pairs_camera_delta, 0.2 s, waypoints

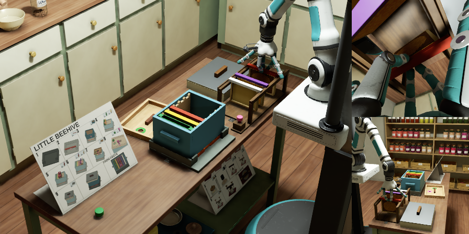R 407 -225 2633, 0 81 58, 61 -46 65, 19, tips 0 -17 147, 111 -36 131, 10 14 147, -10 14 147, -113 -37 129. Base. Camera 1488, 0 -81 -58

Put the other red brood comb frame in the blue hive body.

position x=+0 y=+0 z=+0 grip=-19 thumb thumb_x=+0 thumb_y=+18 thumb_z=-12 index index_x=-4 index_y=+1 index_z=+3 middle middle_x=-9 middle_y=-13 middle_z=-10 ring ring_x=+9 ring_y=-13 ring_z=-10 little little_x=+6 little_y=+2 little_z=+5
